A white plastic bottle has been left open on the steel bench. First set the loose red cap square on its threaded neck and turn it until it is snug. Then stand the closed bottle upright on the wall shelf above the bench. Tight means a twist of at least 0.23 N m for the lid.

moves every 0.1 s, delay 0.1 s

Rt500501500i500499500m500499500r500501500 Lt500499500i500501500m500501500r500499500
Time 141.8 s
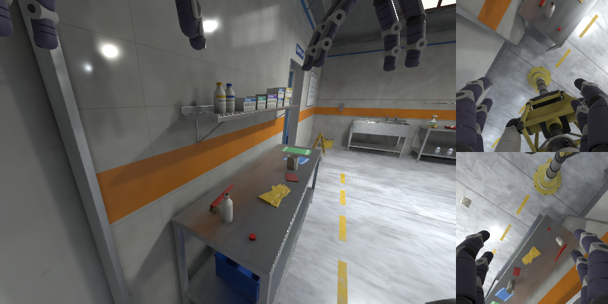C518 R588478371500600500400500499202t529383735i529616735m471616735r471384735e561452271 L462478317500600501600500501202t529617735i529383734m471383734r471617734e432453219

R506500505501496498500t500512500i500488500m500488500r500512500e495502504 Lt500488500i500512500m500512500r500488500
R515500514503491495500e488505511 Li500512500m500512500r500488500
R525500525505484491500t500510499i500489499m500489499r500511499e481509519 Lt500490500i500511500m500511500r500489500
R535501535506477486500t500506499i500490499m500490499r500510499e478511522 Lt500494500i500511500m500511500r500489500
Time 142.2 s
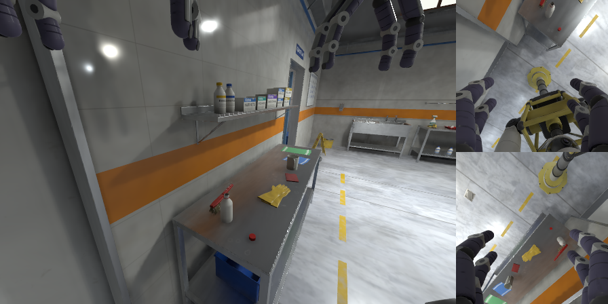C518 R594478376506600505401507485183t529396735i529604735m471604735r471396735e558454276 L462478317500600501600500501183t529605735i529396735m471396735r471604735e432453219

R541501540506474482500t500505500i500489500m500489500r500511500e479511520 Lt500495500i500511500m500511500r500489500
R544501541506474479500t500506500i500488500m500488500r500512500e486507512 Lt500494500i500511500m500511500r500489500
R545500542506474478500t500508500i500487500m500487500r500512500e485508510 Lt500493500i500511500m500511500r500489500
R545500541505475477500t500508500i500488500m500488500r500512500e484508508 Lt500492500i500511500m500511500r500489500
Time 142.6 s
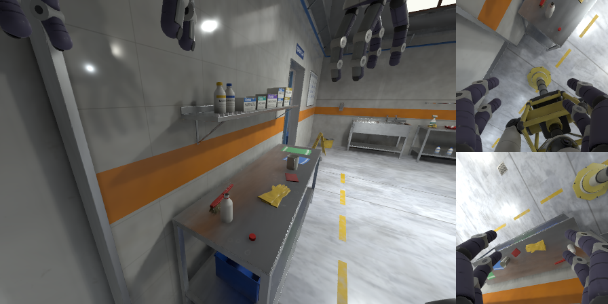C518 R611478392524596516417529452164t529402734i529591735m471591735r471409735e555457282 L461478317500600501600500501165t529598735i529407735m471407735r471592735e432453219

R544501542503476476500t500508500i500488500m500488500r500512500e487505504 Lt500492500i500511500m500511500r500489500
R543501542502476475500t500508500i500488500m500488500r500512500e491503501 Lt500492500i500511500m500511500r500489500
R545501542500476474500t500509500i500488500m500488500r500512500e492502501 Lt500491500i500512500m500512500r500488500
R545501541500478473500t500510500i500488500m500488500r500512500e493503501 Lt500491500i500512500m500512500r500488500
